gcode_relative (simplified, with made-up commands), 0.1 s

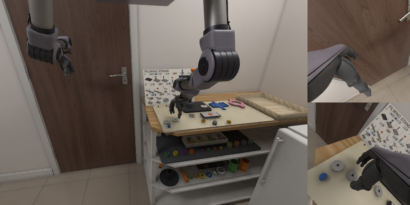R 281 -250 60, 0 0 -100, 97 26 0, 58, tips 15 10 124, 24 83 126, 5 83 126, -11 40 66, -27 38 60. L 592 424 272, 0 0 -100, -100 0 0, 96, tips 15 12 123, 26 -105 124, 5 -106 125, -16 -106 122, -40 -102 103. Base. Camera -480 37 471, 91 -17 -38, -19 -98 1

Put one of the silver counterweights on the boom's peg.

T1 G91 G1 X0.5 Y-0.1 Z-7.7 A0.0 B0.0 C0.0 S58.0
